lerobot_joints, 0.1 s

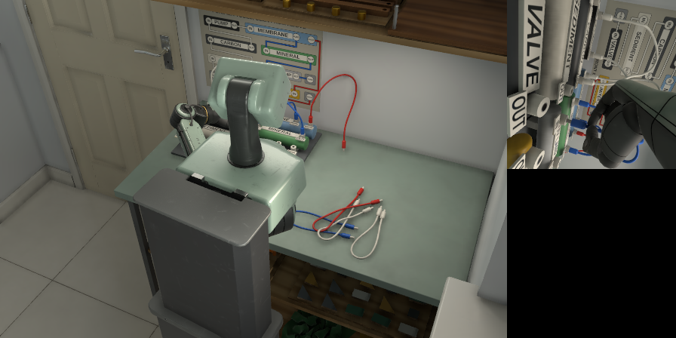R joints -53 48 57 -69 -84 0, 680 410 130, 40 -81 -44, 91 42 6, 0, tips 21 45 130, 25 62 131, 8 55 75, -14 52 68. Torso joints 532. Base. Camera -626 -442 1249, 64 42 -65, 51 -86 -4
{"j1.pos": -53.3, "j2.pos": 48.5, "j3.pos": 57.1, "j4.pos": -69.0, "j5.pos": -83.7, "j6.pos": 0.1, "grip.pos": 0, "thumb_x.pos": 21.0, "thumb_y.pos": 45.0, "thumb_z.pos": 129.7, "index_x.pos": 25.3, "index_y.pos": 62.4, "index_z.pos": 131.5, "middle_x.pos": 7.8, "middle_y.pos": 54.6, "middle_z.pos": 75.3, "ring_x.pos": -13.5, "ring_y.pos": 52.1, "ring_z.pos": 67.6, "t1.pos": 531.6, "forward.pos": 0.0, "left.pos": 0.0, "turn_left.pos": 0.0}

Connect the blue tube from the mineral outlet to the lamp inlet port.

{"j1.pos": -53.3, "j2.pos": 48.5, "j3.pos": 56.9, "j4.pos": -69.0, "j5.pos": -83.7, "j6.pos": 0.2, "grip.pos": 0, "thumb_x.pos": 26.7, "thumb_y.pos": 70.5, "thumb_z.pos": 113.3, "index_x.pos": 30.3, "index_y.pos": 39.8, "index_z.pos": 112.9, "middle_x.pos": 7.8, "middle_y.pos": 54.6, "middle_z.pos": 75.3, "ring_x.pos": -13.5, "ring_y.pos": 51.5, "ring_z.pos": 67.5, "t1.pos": 531.5, "forward.pos": 0.0, "left.pos": 0.0, "turn_left.pos": 0.0}
